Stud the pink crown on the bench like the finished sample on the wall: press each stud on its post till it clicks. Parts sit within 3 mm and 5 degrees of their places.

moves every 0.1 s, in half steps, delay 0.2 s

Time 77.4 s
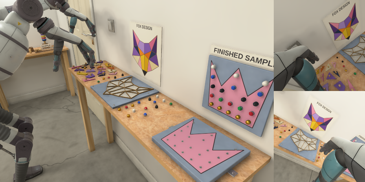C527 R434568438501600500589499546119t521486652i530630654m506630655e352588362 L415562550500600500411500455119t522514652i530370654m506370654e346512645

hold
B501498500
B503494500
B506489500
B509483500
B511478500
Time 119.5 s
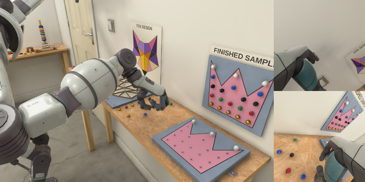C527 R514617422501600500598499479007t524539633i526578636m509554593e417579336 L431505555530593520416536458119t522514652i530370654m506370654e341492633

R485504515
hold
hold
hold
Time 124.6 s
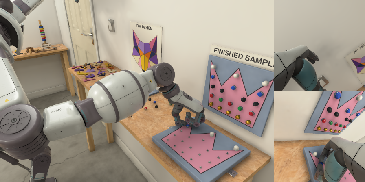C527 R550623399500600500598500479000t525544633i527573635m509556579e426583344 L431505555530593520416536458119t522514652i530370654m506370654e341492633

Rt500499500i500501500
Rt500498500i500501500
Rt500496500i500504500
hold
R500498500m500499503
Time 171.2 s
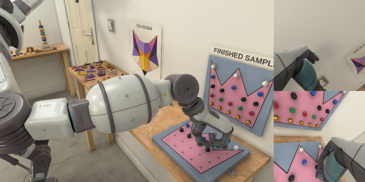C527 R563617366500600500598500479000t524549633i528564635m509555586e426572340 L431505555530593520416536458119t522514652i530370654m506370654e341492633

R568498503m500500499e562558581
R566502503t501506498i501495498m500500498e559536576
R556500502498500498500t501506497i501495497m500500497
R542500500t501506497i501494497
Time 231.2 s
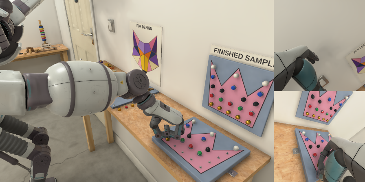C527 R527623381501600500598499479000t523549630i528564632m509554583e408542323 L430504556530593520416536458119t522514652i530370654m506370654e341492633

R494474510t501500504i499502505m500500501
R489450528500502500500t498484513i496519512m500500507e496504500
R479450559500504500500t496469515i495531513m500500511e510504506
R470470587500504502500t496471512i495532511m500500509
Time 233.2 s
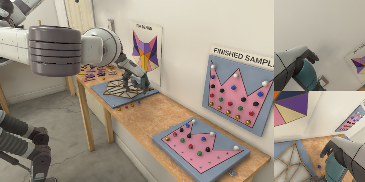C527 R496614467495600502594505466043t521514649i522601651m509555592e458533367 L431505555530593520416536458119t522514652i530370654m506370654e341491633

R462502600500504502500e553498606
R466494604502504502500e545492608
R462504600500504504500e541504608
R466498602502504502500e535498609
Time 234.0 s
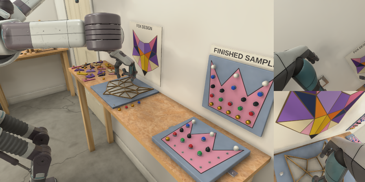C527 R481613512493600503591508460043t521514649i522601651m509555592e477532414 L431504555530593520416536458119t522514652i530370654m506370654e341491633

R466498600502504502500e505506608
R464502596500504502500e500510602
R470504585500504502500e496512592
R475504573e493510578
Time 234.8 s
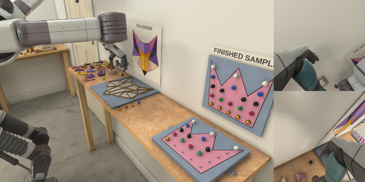C527 R468615549491599504589510455043t521514649i522601651m509555592e477536452 L431505555530593520416536458119t522514652i530370654m506370654e341492633

hold
hold
R500510506
R503520514
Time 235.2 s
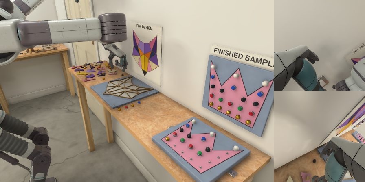C527 R467615550491599504589510455043t521514649i522601651m509555592e476536453 L431505555530593520416536458119t522514652i530370654m506370654e341492633

R505522514
R506518508
R504518502
R500518500
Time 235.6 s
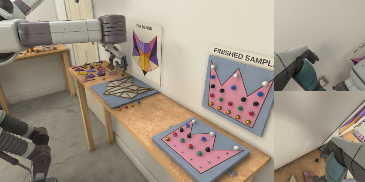C527 R468619553491599504589510455043t521514649i522601651m509555592e476539455 L431505555530593520416536458119t522514652i530370654m506370654e341492633

R500514500
R500510500t498500501
R498510500
R498512500
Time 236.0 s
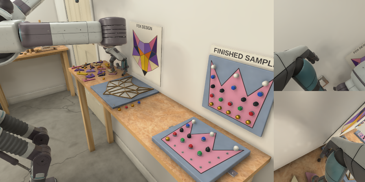C527 R468622553490599505589511455043t521514649i522601651m509555592e476541455 L431505555530593520416536458119t522514652i530370654m506370654e341492633

R494512502t498499500
R490512504t498499500e498500510
R486512507t498498500e499498512
R482510507t498496500
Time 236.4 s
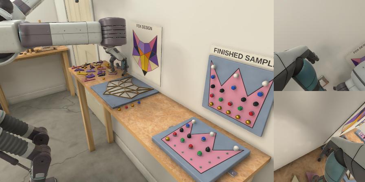C527 R468622553490599505588512455041t520517649i522601651m509555592e476541456 L431505555530593520416536458119t522514652i530370654m506370654e341492633

R484506507
R486498507t502500500
R494488502t503500500
R500478498t503502498i500499497
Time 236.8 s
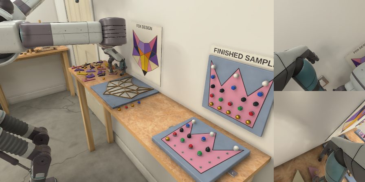C527 R464623555491599505589511455044t518514649i522601651m509555592e475541459 L431505555530593520416535458119t522514652i530370654m506370654e341492633

R504480498t503506491i501496492
R502488500t503510485i502493487
R502492500t502511487i502491488
R502492500t501510493i502491493
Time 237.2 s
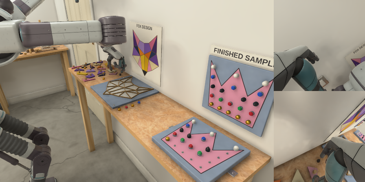C527 R464619555491599505589510455037t523518644i523597645m509555592e475539458 L431505555530593520416536458119t522514652i530370654m506370654e341492633

R504494496500500498500t501509498i502490498
R508496494498500496500t500506499i501490499e500486500
R510498492498500494500i501494500e500478500
R510498492498500494500t500504500i501495500e498474504
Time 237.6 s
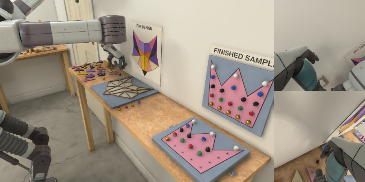C527 R465618554492600504589509455019t524531634i525585636m509555592e476538458 L431505555530593520416536458119t522514652i530370654m506370654e341492633

R510502490496500494500t500506500e498472504
R510500490496500494500t500498500i500497499e498472504
R508502490498500494500t500497500i500499500e500486500
R508504492498500496500t500501500e500494500
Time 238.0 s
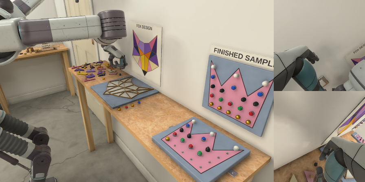C527 R467618552496600502589504455010t524537633i526579636m509555592e475532458 L431505555530593520416536458119t522514652i530370654m506370654e341492633

R508504494498500496500
R508502496498500496500t500504500
Rt500501499i500497499
R500502498t501504498i501494498m500500497
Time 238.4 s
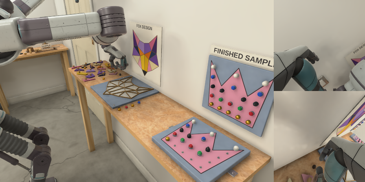C527 R469619550499600501589501455010t524537633i526578636m509555592e475531459 L431505555530593520416536458119t522514652i530370654m506370654e341492633

R500500498t500499500i500500499m500500501
Rt500501501i500502501
R500502500
R500520506
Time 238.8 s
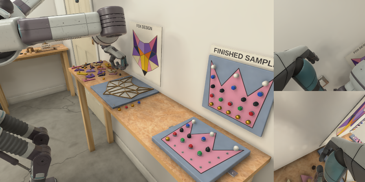C527 R469619550500600500589500455006t524538632i527575634m509555592e475531458 L431505555530593520416536458119t522514652i530370654m506370654e341492633

R503536512
R502538510
R500532504
R500524500e498508506
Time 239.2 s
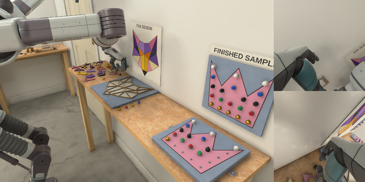C527 R470624551500600500589500454007t524539633i527577636m509555593e475535460 L431505555530593520416536458119t522514652i530370654m506370654e341492633

R500520498t500502500i500498500
R500522500t500505500i500495500
R500524500i500495500
Ri501495500
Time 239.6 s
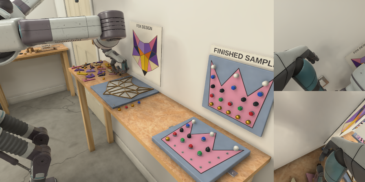C527 R470626552499600501589501455005t524540633i527576636m509555593e475536460 L430504555530593520416536458119t522514652i530370654m506370654e341492633

Rt501503501i500495500
Rt502503501i501495500
Rt502503501i500495500
Rt502502499i501497498m500500499
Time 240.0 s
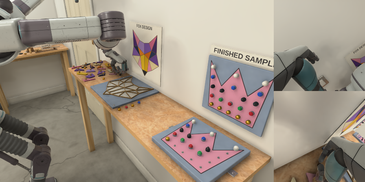C527 R470627551498600501589502455000t522545633i527570636m509555593e475537460 L431505555530593520416536458119t522514652i530370654m506370654e341492633

R500510500t502504498i501495497m500500497
Rt501505497m500499496
Rt501506497m500499496
R500494500t501507497i501494497m500500496
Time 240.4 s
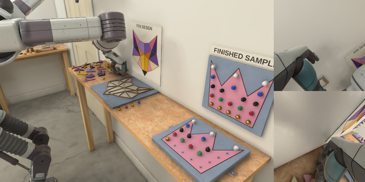C527 R470629552500600500589500455000t524542634i527570636m509555591e475537461 L431505555530593520416536458119t522514652i530370654m506370654e341492633

R500480500
R506464492t501508496m500500497
R513450477i501493496m500500497
R522452455500498500500e510462446
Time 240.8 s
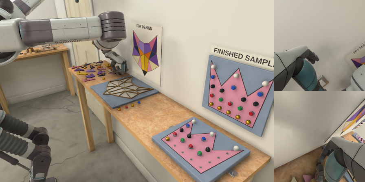C527 R470626551500600500589500455000t524543634i527570636m509555587e475535460 L431505555530593520416536458119t522514652i530370654m506370654e341492633

R535470428t501510496i502492496m500501497e513468419
R544486412500496500500e512478401
R548496404t501511495i502491495m500500498e507484396
R550498402500496500500e503488390
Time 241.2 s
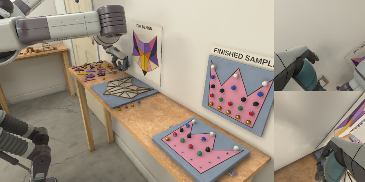C527 R476618540500600500590500456000t524543634i527570636m509555583e477529444 L431505555530593520416536458119t522514652i530370654m506370654e341492633

R548500402t501511494i501489494m500500498e497492392
R546500402498496500500e493496388
R548498404498496500500t501512494m500501498e487492392
R548504402498496502500e481500393
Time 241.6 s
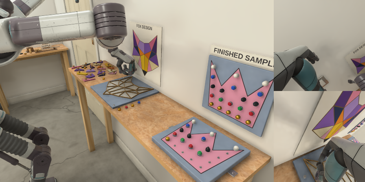C527 R486617518500600501591500458000t523543634i527570636m509555581e477526419 L431504555530593520416536458119t522514652i530370654m506370654e341492633

R550498402500496500500e475494391
R548502400e471498395
R548502402500498500500e466504397
R548496404500496500500e462504402
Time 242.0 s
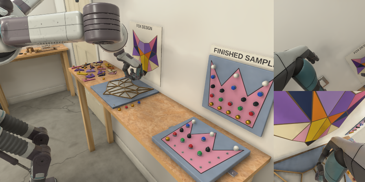C527 R497617497500600500592500462000t523543634i527570636m509556580e472526396 L431505555530593520416535458119t522514652i530370654m506370654e341493633

R550496404500496498500e458500404
R544508400498496500500e456510408
R550496404e452504412
R548502402500498500500e450512418
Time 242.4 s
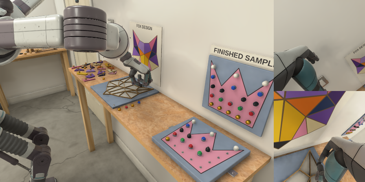C527 R508617475500600500593500464000t523543634i527570636m509556580e463527375 L431505555530593520416536458119t522514652i530370654m506370654e341492633

R548498402500496500500e446514420
R548500400500496500500e447514426
R548500402500496498500e447514432
R548500402500496498500e447516440
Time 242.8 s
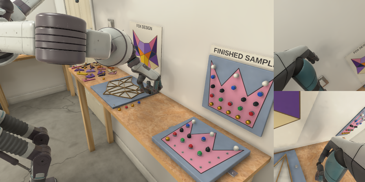C527 R518617453499600500594501467000t523543634i527570636m509556580e451529357 L431505555530593520416536458119t522514652i530370654m506370654e341492633

R548500402e450516444
R548500402500498500500e452514450
R548502402500496500500e456514458
R548500402500496498500e458512462
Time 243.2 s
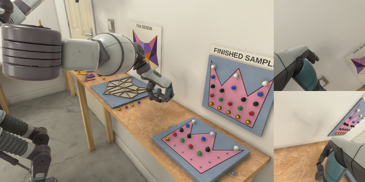C527 R529617432500600500595500469000t523543634i527570636m509556580e440533345 L431505555530593520416536458119t522514652i530370654m506370654e341492633

R548500402500496498500
R548500404500496500500
R548500404500496500500
R548500402
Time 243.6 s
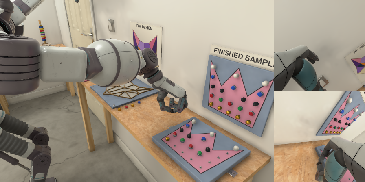C527 R539617410500600500596500472000t523543634i527570636m509556580e432536338 L431505555530593520416536458119t522514652i530370654m506370654e341492633

R548498402500498498500
R548500402500496498500
R548498402500496498500
R546500404500496498500
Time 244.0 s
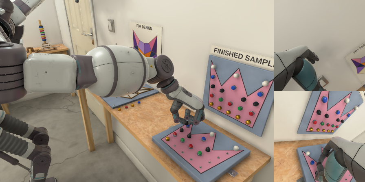C527 R550617389499600500597501475000t523543634i527570636m509556580e428537335 L431505555530593520416536458119t522514652i530370654m506370654e341492633

R546500408e504496502
R540504418500498500500e510494506
R535508432e514494507
R526514451498498498500
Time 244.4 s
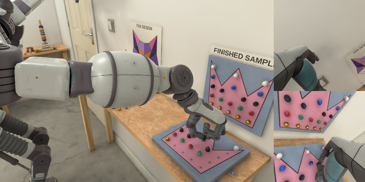C527 R560617368500600500597500478000t523543634i527570636m509556580e429537336 L431504555530593520416536458119t522514652i530370654m506370654e341492633

R517516469t501513493m500500499
R507516484
hold
R500500500500500500500
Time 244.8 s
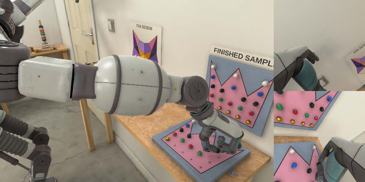C527 R565620358500600500598500479000t523543634i527570636m509556579e431537337 L431505555530593520416536458119t522514652i530370654m506370654e341492633

hold
hold
R498504498
R498508494
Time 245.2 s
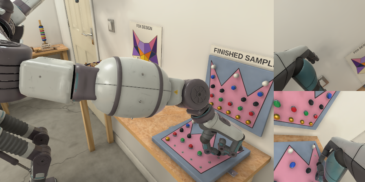C527 R565621358500600500598500479000t523543634i527570636m509556579e431537337 L431505555530593520416536458119t522514652i530370654m506370654e341492633

R498508496
R500508498
R500510500
R500512500
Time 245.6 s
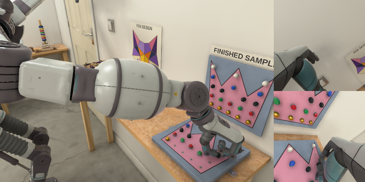C527 R565622357500600500598500479000t523543634i527570636m509556579e431537337 L431505555530593520416536458119t522514652i530370654m506370654e341492633

R500514500
hold
hold
R500504500
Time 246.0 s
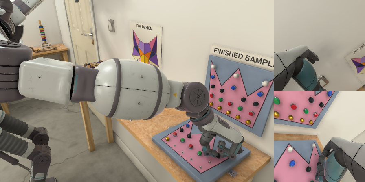C527 R565622357500600500598500479000t523543634i527570636m509556579e431537337 L431505555530593520416536458119t522514652i530370654m506370654e341492633

R500498498
R502498498
R504498498
R502500498
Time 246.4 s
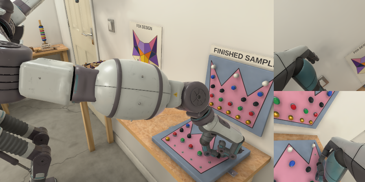C527 R565622357500600500598500479000t523543634i527570636m509556579e431537337 L431505555530593520416535458119t522514652i530370654m506370654e341492633

R500504498
R500510500
R500512500
hold
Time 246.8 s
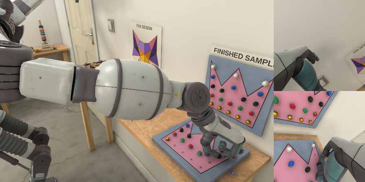C527 R565623357500600500598500479000t523543634i527571636m509556579e432537338 L431505555530593520416536458119t522514652i530370654m506370654e341492633

hold
R500504500t500506497i501494498
R500502500t500499500i500499500
Ri500501500
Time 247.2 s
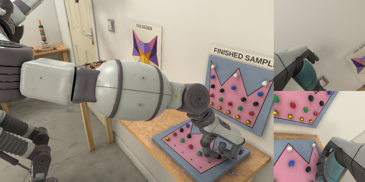C527 R565623357500600500598500479000t523543634i527570636m509556579e432537338 L431505555530593520416536458119t522514652i530370654m506370654e341492633

Rt500499500
Rt500499500i500502500
Rt500498500i500502500
R500500500t500494500i499506500m500500501
R500496500t501495500i499507500m500499506
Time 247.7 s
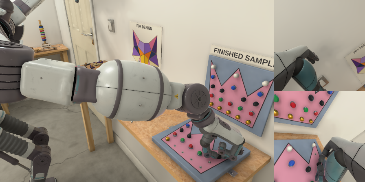C527 R565623357500600500598500479003t522541634i527573636m509556579e432537338 L431505555530593520416536458119t522514652i530370654m506370654e341492633

R500490500t501498500m500498509
R500484500t501504500i500497500m499499512
R500480500t501507500i501494500
R500480502
